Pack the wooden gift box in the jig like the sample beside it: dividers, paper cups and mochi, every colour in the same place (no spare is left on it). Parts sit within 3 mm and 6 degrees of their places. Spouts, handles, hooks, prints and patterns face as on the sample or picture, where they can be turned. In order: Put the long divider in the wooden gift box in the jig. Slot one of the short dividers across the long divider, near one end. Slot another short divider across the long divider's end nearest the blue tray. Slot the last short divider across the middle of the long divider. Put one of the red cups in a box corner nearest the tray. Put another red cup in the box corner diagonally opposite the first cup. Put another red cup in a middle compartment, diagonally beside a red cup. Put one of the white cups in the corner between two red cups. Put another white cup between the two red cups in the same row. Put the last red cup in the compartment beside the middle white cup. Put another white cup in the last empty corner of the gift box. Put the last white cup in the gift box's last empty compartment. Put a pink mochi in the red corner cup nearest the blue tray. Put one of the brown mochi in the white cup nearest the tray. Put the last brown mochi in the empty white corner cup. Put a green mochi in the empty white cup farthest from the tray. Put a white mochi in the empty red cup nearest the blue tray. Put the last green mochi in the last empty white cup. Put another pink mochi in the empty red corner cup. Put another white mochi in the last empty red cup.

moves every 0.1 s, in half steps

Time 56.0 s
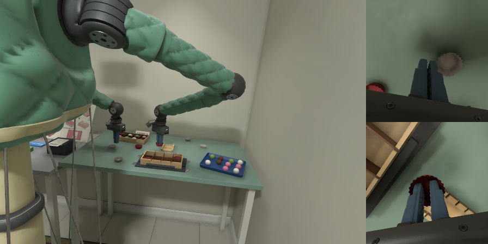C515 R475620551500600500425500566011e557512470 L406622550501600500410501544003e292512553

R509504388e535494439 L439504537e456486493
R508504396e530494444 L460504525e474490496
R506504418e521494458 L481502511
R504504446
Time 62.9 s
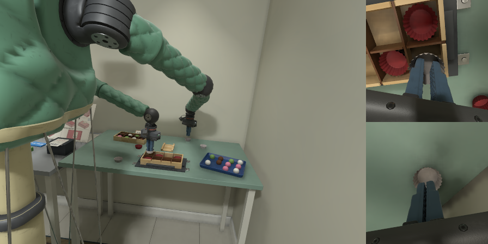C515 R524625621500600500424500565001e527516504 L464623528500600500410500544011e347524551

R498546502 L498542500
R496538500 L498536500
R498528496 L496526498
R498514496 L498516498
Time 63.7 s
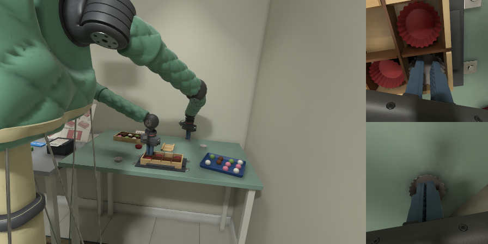C515 R524633622500600499425501566007e520522507 L464630528500600500410500544011e348529549

R496498498500500500500
hold
L498500498500500500506
hold
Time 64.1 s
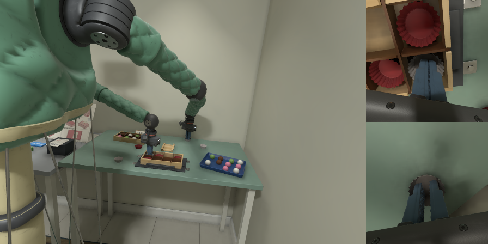C515 R524633622500600499424500565010e520523507 L464630528500600500410500544002e348529549

hold
hold
hold
R498476498 L498474498e503482508
R496452494 L494448502e497466516
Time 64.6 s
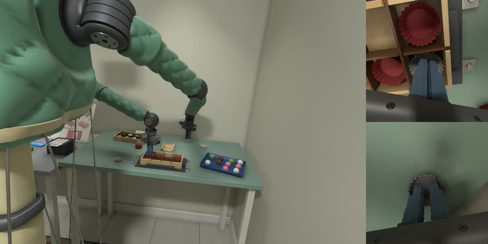C515 R524630622500600499424500565010e521522506 L464626528500600500410500544003e348528549

R494428479 L480446527e478462520
R483426459 L460466553e458470519
R476448428e566468457 L446484576e447478516
R467478405e564480447 L441498584e447484512
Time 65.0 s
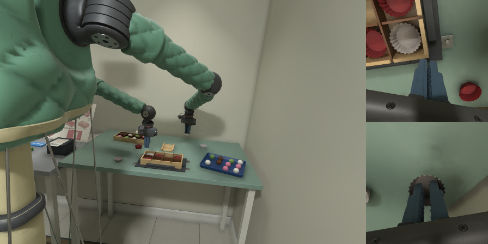C515 R520618611500600500424500565010e536513498 L456620540500600500410500544003e340521554

R462500391e559492440 L437508589e447488510
R462504393e549496444 L441508586e453488508
R462504391e544496445 L441508584e458488505
R462504391e540498447 L446506576e464490503
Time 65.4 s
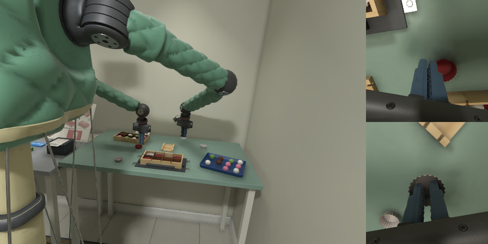C515 R513618589500600500424500565010e551509483 L444622558500600500410500544003e328518556

R462504391e536498449 L457504557e476494502
R462504393e532500450 L473504534
R462504393e530496450 L487502515
R462506389e528498450
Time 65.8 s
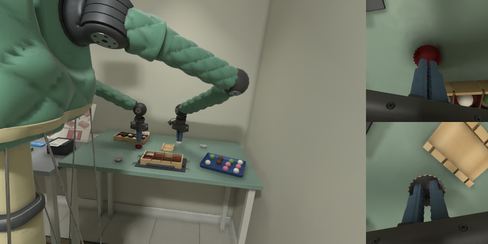C515 R506619567500600500424500565010e560507469 L439622565500600500410500544003e323516556

R464504393e524500454
R462504391e524500452
R460502393e522498456
R462504393e519498457
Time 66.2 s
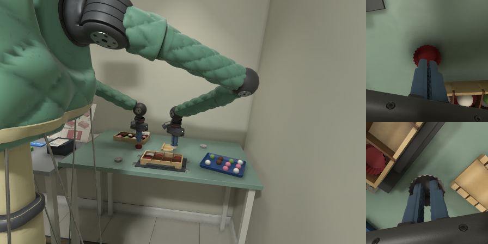C515 R498619545500600500424500565010e566506457 L439622565500600500410500544003e323516556

R464504395e515500461
R465504403500500500500e513502463
R474502428e508502475
R482502450e503504486
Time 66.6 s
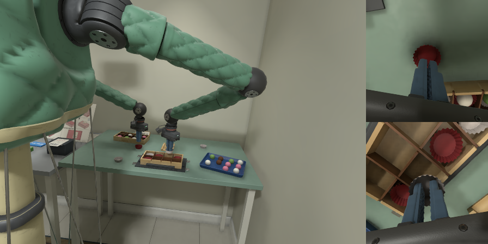C515 R493620529500600500424500565010e569506448 L439622565500600500410500544003e323516556

R490502475e500502498
hold
hold
hold
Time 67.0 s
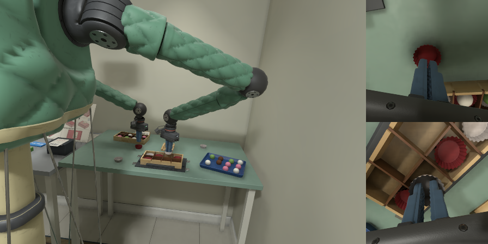C515 R492620526500600500424500565010e570506447 L439622565500600500410500544003e323516556

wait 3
L498500498
L498500498
hold
hold
R498518500 L498520500500498500500
